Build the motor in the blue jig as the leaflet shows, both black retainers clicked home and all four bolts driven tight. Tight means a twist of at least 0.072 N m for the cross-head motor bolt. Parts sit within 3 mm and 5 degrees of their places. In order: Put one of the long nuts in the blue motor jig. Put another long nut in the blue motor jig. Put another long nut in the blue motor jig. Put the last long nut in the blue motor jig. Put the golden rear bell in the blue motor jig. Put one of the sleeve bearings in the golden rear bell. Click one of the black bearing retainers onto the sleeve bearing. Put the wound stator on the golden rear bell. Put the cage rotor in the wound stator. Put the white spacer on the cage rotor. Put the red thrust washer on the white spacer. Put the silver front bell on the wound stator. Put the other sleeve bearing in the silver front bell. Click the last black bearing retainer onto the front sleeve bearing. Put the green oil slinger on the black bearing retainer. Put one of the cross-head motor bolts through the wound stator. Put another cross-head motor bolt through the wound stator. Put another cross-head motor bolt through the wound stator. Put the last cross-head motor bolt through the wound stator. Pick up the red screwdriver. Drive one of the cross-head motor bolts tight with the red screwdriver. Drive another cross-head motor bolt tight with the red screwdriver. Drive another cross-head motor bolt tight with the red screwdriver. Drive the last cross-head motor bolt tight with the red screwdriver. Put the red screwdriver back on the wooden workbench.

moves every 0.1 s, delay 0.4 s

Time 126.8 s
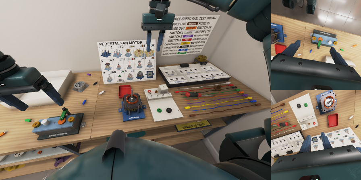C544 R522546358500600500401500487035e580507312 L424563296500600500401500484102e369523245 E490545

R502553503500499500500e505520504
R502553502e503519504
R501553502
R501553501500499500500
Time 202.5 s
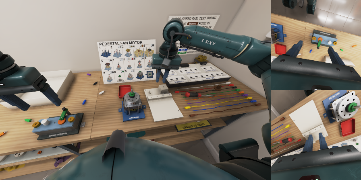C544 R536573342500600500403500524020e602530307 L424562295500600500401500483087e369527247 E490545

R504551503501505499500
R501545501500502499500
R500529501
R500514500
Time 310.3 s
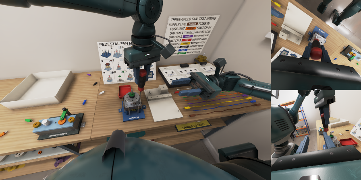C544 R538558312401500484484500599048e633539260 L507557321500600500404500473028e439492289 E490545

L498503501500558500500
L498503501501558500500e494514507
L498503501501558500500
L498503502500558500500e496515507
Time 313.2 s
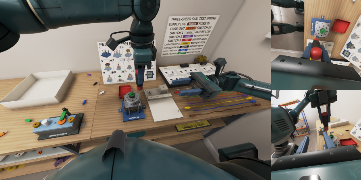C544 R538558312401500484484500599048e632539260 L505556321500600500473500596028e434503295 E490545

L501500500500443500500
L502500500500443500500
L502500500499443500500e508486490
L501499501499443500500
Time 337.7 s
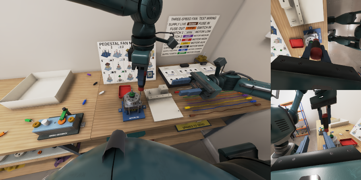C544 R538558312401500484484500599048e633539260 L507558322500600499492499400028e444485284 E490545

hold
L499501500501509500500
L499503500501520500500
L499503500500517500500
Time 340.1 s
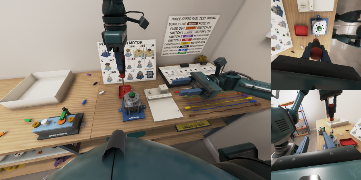C544 R538557312401500484484500599048e632539260 L486549335500600500494500400028e431486283 E490545

hold
L500500500
hold
hold
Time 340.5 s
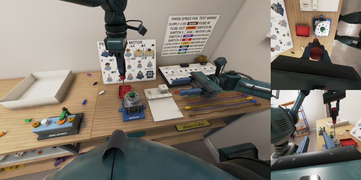C544 R538557312401500484484500599048e632539260 L486554336500600501496501400028e432488285 E490545

L501501499499485500500
L502502499499471500500
L502501500500466500500e509491494
L500501501500468500500
L500502500500480500500
L500503500500493500500
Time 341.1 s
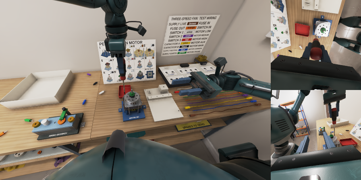C544 R538557312401500484484500599048e632539260 L486554336500600500518500402028e433487284 E490545

L500505500
L500507500
hold
hold
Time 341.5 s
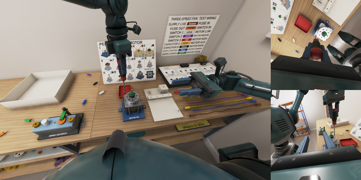C544 R538557312401500484484500599048e632539260 L487555336500600500547500412028e435485283 E490545

hold
L501504499500524500500
L501504499501548500500e489510507
L500503499500557499500e487511507
L499503499500557499500
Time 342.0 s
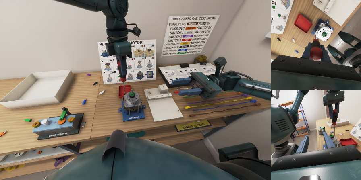C544 R538557312401500484484500599048e632539260 L486556336500600500547500412028e435486283 E490545

L500503499500558499500
L499503499500558499500e489514508
L499503499500558499500
L499502499500558500500
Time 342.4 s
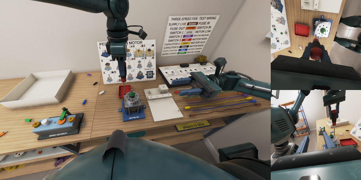C544 R538557312401500484484500599048e632539260 L487557336500600500483500402028e430490286 E490545

L499502499500558500500e492514507
L498502500500557499500
L498502500500557499500e493513505
L498502500500558500500
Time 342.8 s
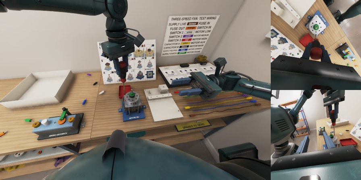C544 R538557312401500484484500599048e632539260 L486557335500600500414500449028e426496290 E490545

L498502500500558500500e495513506
L498503501500558500500
L498503501500558500500e497511505
L498503501500558500500
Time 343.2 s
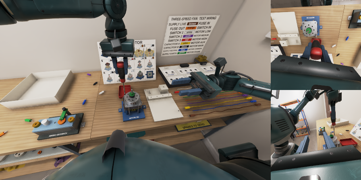C544 R538557312401500484484500599048e633539260 L486557335501600500405500531028e423501292 E490545

L499503501500558500500
L499503502500557500500e500510504
L499503502500557501500
L500503501501558501500
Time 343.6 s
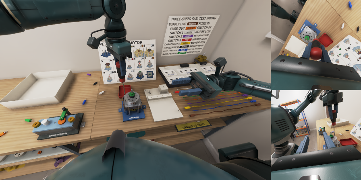C544 R538557312401500484484500599048e632539260 L485557335501600500461500592028e422506294 E490545

L500503502501558500500e500509504
L499503502500554500500
L499503501500534501500
L499503501500513501500
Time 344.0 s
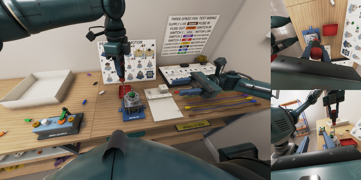C544 R538557312401500484484500599048e632539260 L485557336500600500544500590028e422511296 E490545

hold
hold
L499499500
L499496500500496501500
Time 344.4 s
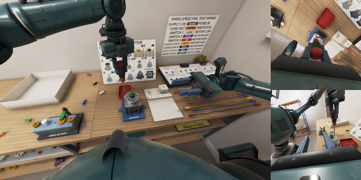C544 R538557312401500484484500599048e632539260 L486557336500600500588500547028e422513297 E490545

L499495500500476501500
L499497499500455501500e500490496
L500499498500445500500
L500499498500443500500e499489495
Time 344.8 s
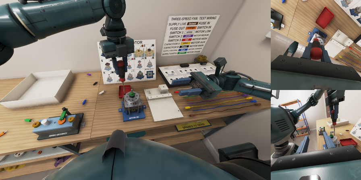C544 R538557312401500484484500599048e632539260 L485556336500600499587500549028e422513297 E490545

L500499499499443500500
L500500499499444500500e501490496
L501500499500444500500
L501500498500443500500e502489495
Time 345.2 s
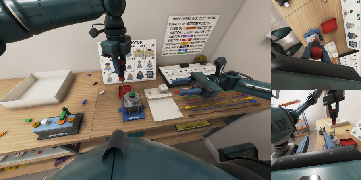C544 R538557312401500484484500599048e632539260 L485556336500600500530500595028e422508295 E490545

L501500498499443500500
R500500500 L501500499499443500500e503488495
L502500500500443500500
L502500500500443500500e505487494
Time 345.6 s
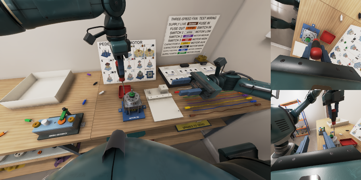C544 R538557312401500484484500599048e632539260 L485556335500600500448500586028e423504293 E490545

L502500500499443500500
L501499500499443500500e506488494
L501500500500443500500
L501500501500443500500e508487493
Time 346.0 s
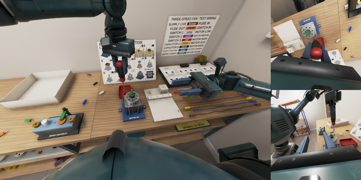C544 R538557312401500484484500599048e632539260 L486556335500600500401500517028e424499291 E490545

L501500501499444500500
L501499501500444500500e510487493
L501499502500443500500
L500500501500443500500e512486492
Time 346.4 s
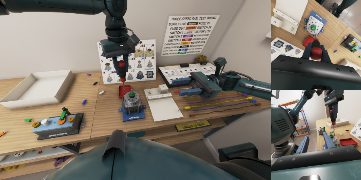C544 R538557312401500484484500599048e632539260 L486556335500600500423500436028e427494288 E490545

L500500501499443500500
L500500501499447500500e513488492
L500503501500467500500
L500506500500492500500
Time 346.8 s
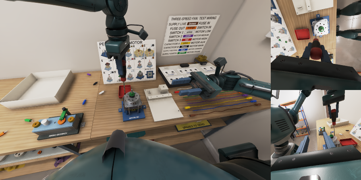C544 R538557312401500484484500599048e632539260 L487556336500600500497500400028e432488285 E490545

L500505499500522500500
L501503499500546500500
L500503499500556499500e487513509
L500503499500558499500
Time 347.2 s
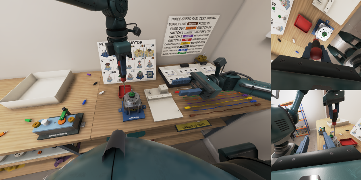C544 R538557312401500484484500599048e632539260 L486557336500600500545500411028e435485283 E490545

L500503499500558499500
L499503499500558499500e489514508
L499503499500558499500
L499503499500558499500
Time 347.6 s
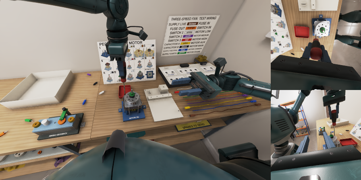C544 R538557312401500484484500599048e632539260 L487557336500600500472500404028e430490287 E490545

L499503499500558500500e492514507
L498503499500558499500
L498503500500559499500e492514506
L498503500500559500500
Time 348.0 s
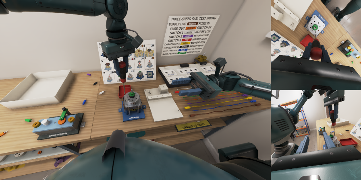C544 R538557312401500484484500599048e632539260 L486557335500600500409500458028e426496290 E490545

L498503501500558500500e496513506
L498503501500558500500
L498503501500558500500
L498503501500558500500e497512505
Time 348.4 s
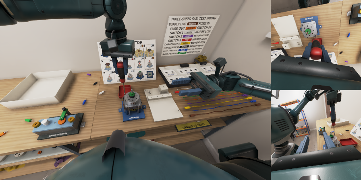C544 R538557312401500484484500599048e632539260 L486557335500600500409500541028e423501292 E490545

L498503502500558500500
L499503502500558500500e499510504
L499503502500558500500
L500503502501558500500
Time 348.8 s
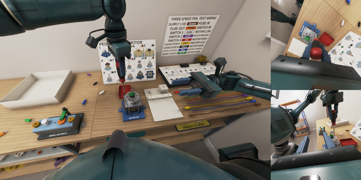C544 R538557312401500484484500599048e632539260 L485557335500600500471500596028e422506294 E490545

L500503502501558500500e500510504
L500503502500554500500
L500503501500534501500
L499503500500513501500
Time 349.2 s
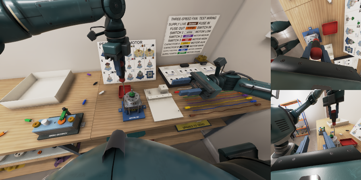C544 R538557312401500484484500599048e632539260 L485557336500600500554500584028e422511296 E490545

L499503500500503500500
L499503501500501500500
L499503501
L499500500
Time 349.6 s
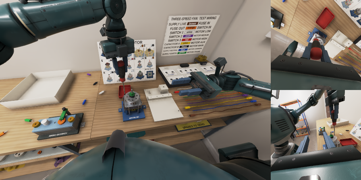C544 R538557312401500484484500599048e632539260 L486557336500600500588500547028e422513297 E490545

L499497500500496500500
L499495500500476500500e500492497
L499496499500455501500e501489496
L499498499499446501500e501490496
L500500499499444500500
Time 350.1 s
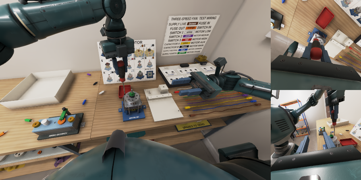C544 R538557312401500484484500599048e632539260 L486557336500600500588500547028e422513297 E490545

L500500499500443500500e500490496
L500500498500443500500
L500499498499443500500e501489496
L501500498499443500500
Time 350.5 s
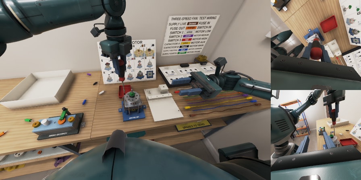C544 R538557312401500484484500599048e632539260 L485555336500600499541501591028e422508295 E490545

L502500499500443500500e503489495
L501500499500443500500
L501499499499443500500e504488494
L502500500499443500500
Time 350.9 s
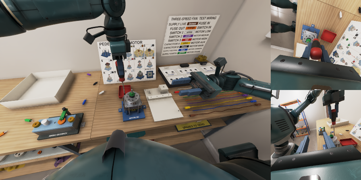C544 R538557312401500484484500599048e632539260 L485556335500600499458501591028e422504293 E490545

L502500501500443500500e506487494
L501500501500443500500
L501500500499444500500e507487494
L502500500499444500500
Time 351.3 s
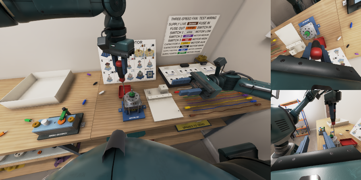C544 R538557312401500484484500599048e632539260 L486556335500600499404500527028e424499291 E490545

L502499501500443500500e509487493
L501500501500443500500
L500500502500443500500e511487492
L500500502499443500500
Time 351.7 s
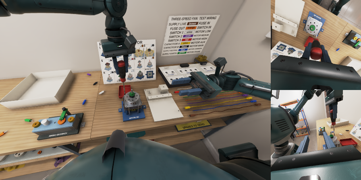C544 R538557312401500484484500599048e632539260 L486556335500600500416500445028e427494288 E490545

L500499501499443500500e513487491
L499500501500447500500
L500503500500467501500
L500506500500492501500
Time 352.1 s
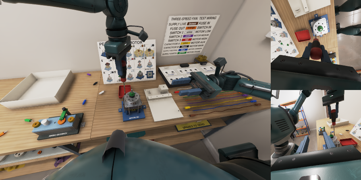C544 R538557312401500484484500599048e632539260 L487556336500600500487500401028e432488285 E490545

L500505500500522500500
L500503499500546499500e489510508
L500503499500556499500
L500503499500558499500
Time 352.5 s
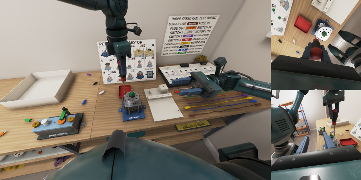C544 R538557312401500484484500599048e632539260 L486557336500600500546501411028e435485283 E490545

L500503499500558499500e488514508
L499503499500558499500
L499503499500558500500
L499503499500558500500e490514507
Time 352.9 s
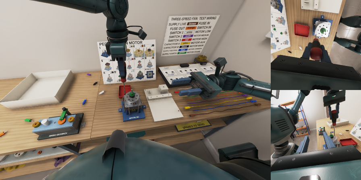C544 R538557312401500484484500599048e632539260 L487557336500600500483500401028e430491287 E490545

L498503499500558499500
L498503499500558499500e492513506
L498503500500559500500
L499503500500559500500
